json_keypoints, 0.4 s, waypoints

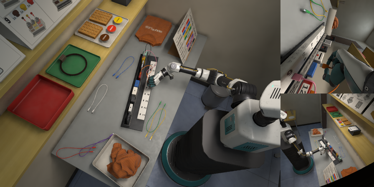R 546 -372 131, 91 1 -42, 2 100 7, 4, tips 17 33 106, 19 59 109, 7 45 63, -10 43 56, -22 42 51. Base. Camera 488 352 1352, 7 -45 -89, -98 -18 2
{"arm": {"points": [437.7, -373.5, 181.7, 546.2, -384.2, 130.1, 546.6, -360.2, 131.7], "thumb": [16.9, 32.9, 106.3], "index": [18.8, 59.4, 108.5], "middle": [6.6, 44.7, 62.8], "ring": [-10.4, 43.1, 55.7], "little": [-22.1, 41.7, 50.9]}, "base": [0.0, 0.0, 0.000]}

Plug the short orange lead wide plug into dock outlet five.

{"arm": {"points": [439.0, -376.2, 161.5, 547.5, -380.5, 109.4, 547.2, -360.5, 111.0], "thumb": [17.4, 41.4, 102.0], "index": [20.3, 49.1, 102.5], "middle": [6.6, 44.7, 62.7], "ring": [-10.6, 43.4, 55.5], "little": [-21.7, 41.7, 50.9]}}
